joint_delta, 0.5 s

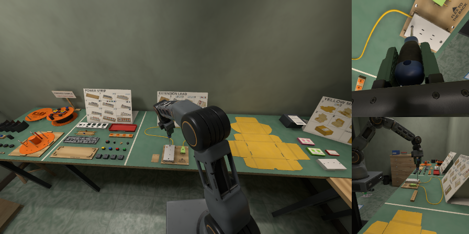R joints -24 30 91 -12 59 -90, 527 175 201, 9 -15 -98, -86 -51 1, 31. Torso joints 508. Base. Camera 24 161 745, 75 -4 -65, -6 -100 0

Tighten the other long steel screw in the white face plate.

R501516478508530638491 B500500500
